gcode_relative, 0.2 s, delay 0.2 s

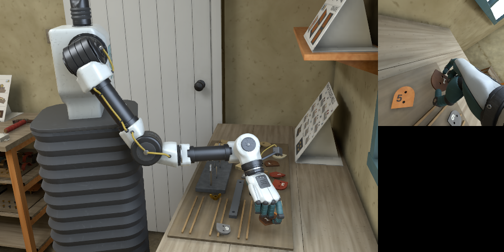R 516 -405 857, 0 0 -100, 26 -97 0, 31, tips 16 16 108, 16 78 108, 6 45 63, -10 43 57, -22 42 51. Base. Camera 187 -1331 1486, 11 94 -32, 99 -13 -4

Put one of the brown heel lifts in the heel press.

G91 G1 X-0.6 Y-0.1 Z0.3 A0.0 B0.0 C0.0 S15.0
M100 (base) 1.0 2.0 1.9
